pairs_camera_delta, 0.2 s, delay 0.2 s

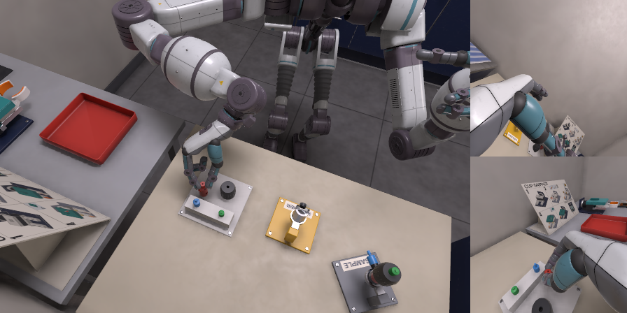R -86 69 749, 0 93 36, -100 1 -3, 0, tips 21 44 153, 25 72 154, 9 54 86. L 398 -156 554, -100 -2 5, 4 -82 58, 119, tips 21 13 152, 30 -130 154, 6 -130 154. Camera 744, 2 -52 -85

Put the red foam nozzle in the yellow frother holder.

R: position x=+2 y=-12 z=-19 thumb thumb_x=+1 thumb_y=+11 thumb_z=-3 index index_x=+1 index_y=-10 index_z=-3 middle middle_x=+0 middle_y=+0 middle_z=-5 | L: position x=+0 y=+0 z=+0
